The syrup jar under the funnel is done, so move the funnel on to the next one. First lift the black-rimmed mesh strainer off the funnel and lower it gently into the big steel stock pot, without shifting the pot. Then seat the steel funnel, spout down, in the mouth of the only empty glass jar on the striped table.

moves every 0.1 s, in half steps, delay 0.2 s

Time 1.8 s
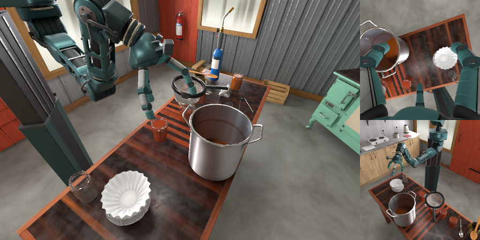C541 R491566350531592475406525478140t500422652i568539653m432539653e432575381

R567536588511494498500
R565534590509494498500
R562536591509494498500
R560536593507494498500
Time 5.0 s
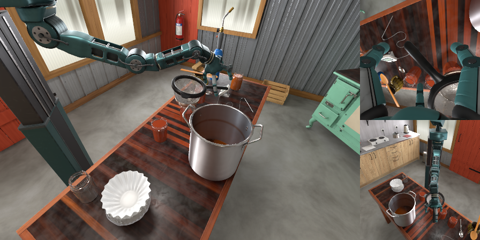C541 R552617459532594510410534474140t500422652i568539653m432539653e452580443

R500500500
R500500500
hold
Ri499499500m501499500
Ri487493502m512493502
Ri480488504m520488504
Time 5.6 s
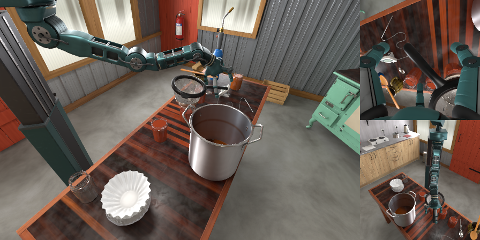C541 R553619459533594510410534474140t500422652i568539653m432539653e452578443

Ri481489503m519489503
Ri480488501m520488501
Ri480488499m520488499
Ri480489498m520489498
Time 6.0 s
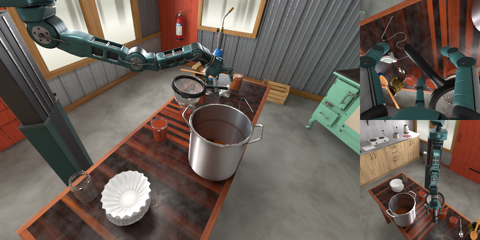C541 R553619459533594510410534474112t500422652i549529656m450529656e452578443

Ri481489496m519489496
Ri481489494m519489494
Ri482489493m518489493
Ri482490491m518490491
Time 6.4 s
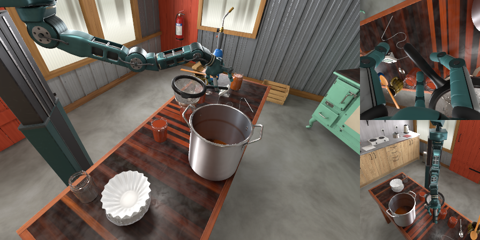C541 R553619459533594510410534474077t500422652i526515653m473515653e452578443

Ri483490490m517490490
Rm517490490
Ri483490490
R499488504500498500500
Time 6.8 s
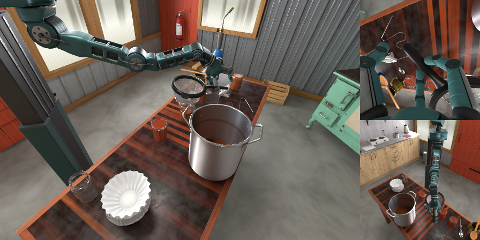C541 R553619459533594510410534474063t500422652i517510649m483510649e452578443

R496472509500494498500
R492458515499488498500
R488454516498486500500
R484450517500484500500
R479448520500482500500
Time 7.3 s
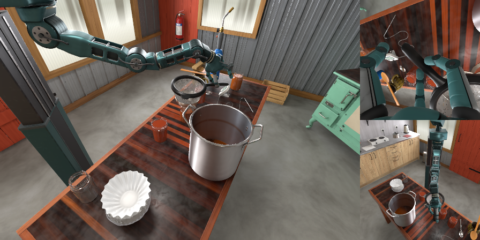C541 R552614460533594511411535470062t500422652i517510649m483510649e452578443

R473446518500480500500
R467444517502478500500
R460446513502476500500
R453446509500474500500
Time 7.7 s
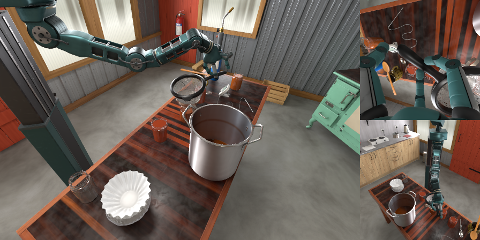C541 R547603465532594515416535459062t500422652i517510649m483510649e452578443

R446448501500474500500
R442450494500476500500
R442452486502478500500
R441452480502482500500
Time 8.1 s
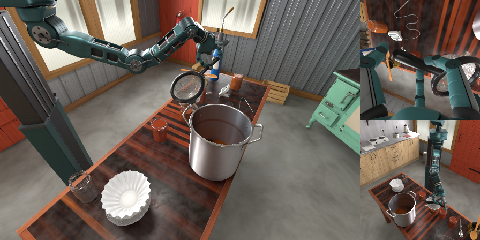C541 R539593467530593520424536446062t500422652i517510649m483510649e452580441

R441456471501486502500
R441460465500488502500
R441464463500490502500
R440468459501494502500
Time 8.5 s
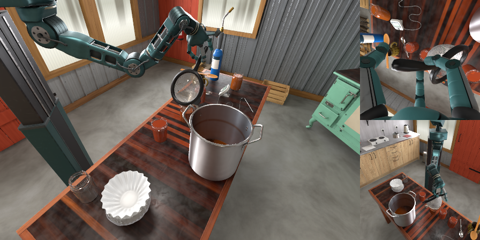C541 R525582463528593525433538436062t500422652i517510649m483510649e451582437

R442466459501494502500
R446460460500492500500
R460438470500488500500
R479412483501480502500
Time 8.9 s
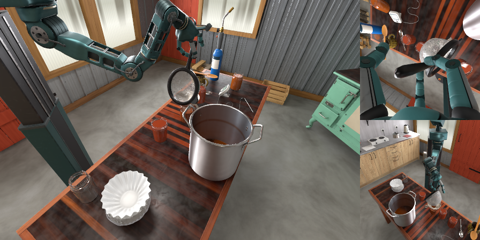C541 R513575455526593527437538432062t500422652i517510649m483510649e450583430

R494396490501476502500
R501392486500478500500
R512406468501490496500
R524430442504510493500
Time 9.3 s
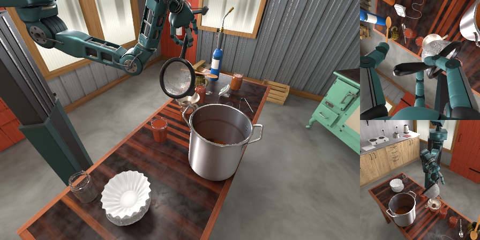C541 R508558451522592531447538425062t500422652i517510649m483510649e454570424

R532458425506524491500
R536482420507532489500
R537496423505536489500
R538500427505538489500
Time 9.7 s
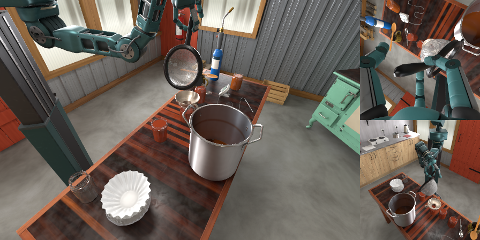C541 R512543440527591532446542427062t500422652i517510649m483510649e455556416

R538498429505538489500
R536500428505536489500
R534500426505536489500
R537500424505536489500
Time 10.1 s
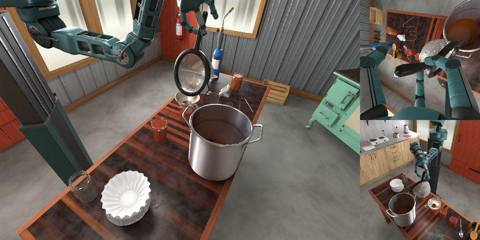C541 R521542424542587527432550446062t500422652i517510649m483510649e453558409

R537498424507538489500
R536500426506538491500
R538500429504536491500
R538498429505536489500
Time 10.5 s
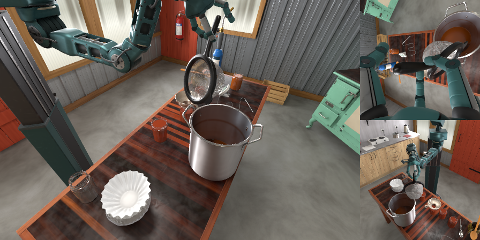C541 R529542408554582518425557467062t500422652i517510649m483510649e451561405

R535498430505536489500
R533498432504536491500
R528498443502530490500
R522498458502522492500
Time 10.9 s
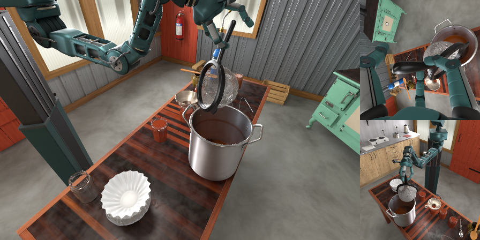C541 R537542392563577506423563490062t500422652i517510649m483510649e450561403

R512500476501512496500
R504498493
hold
hold
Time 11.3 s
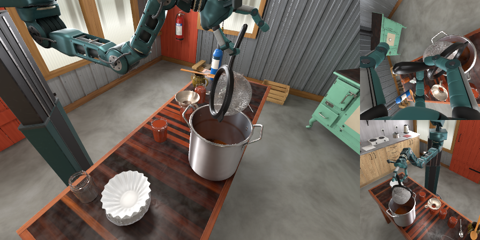C541 R542542382567575496426567504062t500422652i517510649m483510649e450560403

hold
hold
R508514502500500498500
R514528501499500494500
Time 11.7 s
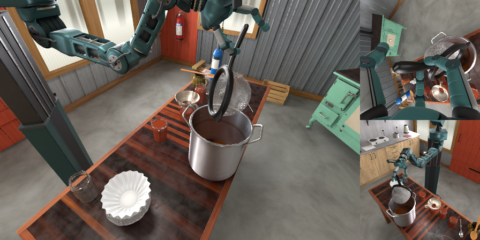C541 R542542382567574496426567504062t500422652i517510649m483510649e450560403

R516540502
R514546501501500496500
R508566502
R502586500500500498500
